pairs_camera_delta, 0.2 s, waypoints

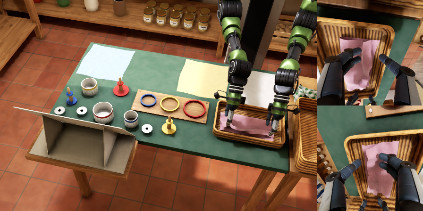R 311 58 1423, -4 73 68, 22 -66 72, 40, tips 0 -29 146, 12 28 146, -12 28 146. L 488 98 1393, -4 73 68, -22 66 -72, 40, tips 0 30 146, 12 -28 146, -12 -28 146. Base. Camera 1187, 1 -65 -76

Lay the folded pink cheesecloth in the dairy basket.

R: position x=+2 y=-24 z=-15 rotation rx=+0.9 ry=+0.2 rz=-0.2 thumb thumb_x=+0 thumb_y=+0 thumb_z=+0 index index_x=+0 index_y=+0 index_z=+0 middle middle_x=+0 middle_y=+0 middle_z=+0 | L: position x=+3 y=-25 z=-15 rotation rx=+0.8 ry=+0.2 rz=-0.2 grip=+1 thumb thumb_x=+0 thumb_y=+0 thumb_z=+0 index index_x=+0 index_y=+0 index_z=+0 middle middle_x=+0 middle_y=+0 middle_z=+0 | base forward=+0 left=+0 turn_left=+0.0
